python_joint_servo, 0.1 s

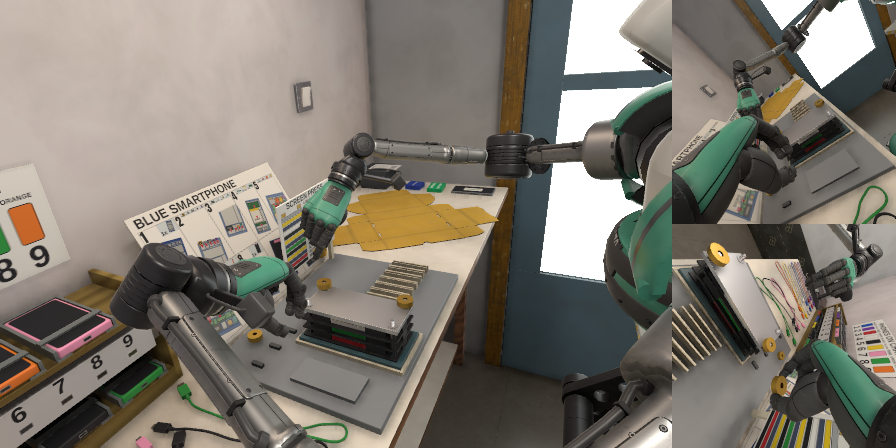R joints 80 32 -66 78 96 -64 -70, 605 -48 137, 40 7 -91, -17 98 0, 13, tips 15 26 124, 16 64 126, 6 45 63, -10 43 57, -22 42 51. L joints 54 47 -28 84 111 -90 -64, 505 200 166, 0 -35 -94, 1 94 -35, 17, tips 15 -31 125, 23 -63 125, 6 -63 125, -10 -41 66, -21 -39 59. Torso joints 258. Base. Camera 198 558 494, 47 -79 -38, -87 -48 -9
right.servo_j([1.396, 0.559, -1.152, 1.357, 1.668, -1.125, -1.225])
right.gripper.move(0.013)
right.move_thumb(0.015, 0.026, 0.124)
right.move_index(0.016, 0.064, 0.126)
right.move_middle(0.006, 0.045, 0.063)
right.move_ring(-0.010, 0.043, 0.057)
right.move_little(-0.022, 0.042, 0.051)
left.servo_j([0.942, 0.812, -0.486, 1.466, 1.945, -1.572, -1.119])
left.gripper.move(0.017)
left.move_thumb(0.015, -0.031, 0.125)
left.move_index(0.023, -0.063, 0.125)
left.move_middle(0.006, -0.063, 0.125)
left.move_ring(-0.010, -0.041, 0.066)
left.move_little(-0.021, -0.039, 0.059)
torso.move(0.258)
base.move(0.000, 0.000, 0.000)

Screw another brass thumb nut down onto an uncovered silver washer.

right.servo_j([1.406, 0.491, -1.189, 1.415, 1.597, -1.079, -1.091])
right.gripper.move(0.000)
right.move_thumb(0.015, 0.031, 0.123)
right.move_index(0.016, 0.059, 0.125)
right.move_middle(0.006, 0.045, 0.065)
right.move_ring(-0.011, 0.043, 0.058)
right.move_little(-0.022, 0.041, 0.052)
left.servo_j([0.941, 0.813, -0.485, 1.467, 1.945, -1.572, -1.119])
left.move_middle(0.006, -0.062, 0.125)
left.move_ring(-0.010, -0.040, 0.065)
left.move_little(-0.022, -0.040, 0.059)
